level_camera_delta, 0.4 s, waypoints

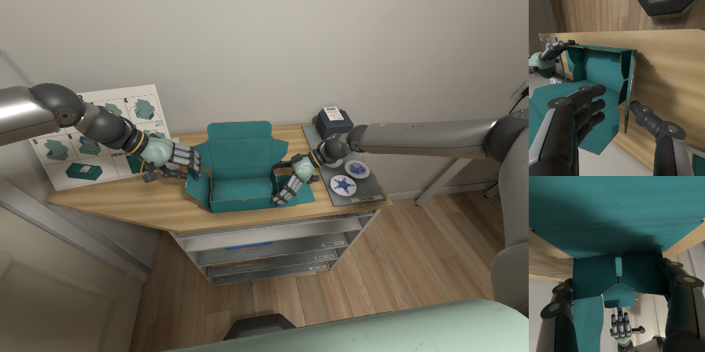R 34 563 440, -80 59 -13, 17 1 -99, 126, tips 0 -70 146, 23 68 148, 0 77 144, -23 77 144. L -216 463 405, 55 82 16, -82 56 -8, 35, tips 0 28 146, 23 -25 147, 0 -25 146, -23 -25 146. Base. Head -8 50. Camera 609, 0 77 64, 100 0 0

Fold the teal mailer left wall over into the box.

R500501500500500500500t500497500i500502500m500498502r500501501 L501502500500500499498t500498499i500499500m500499500r500499501 B500500500 E500500
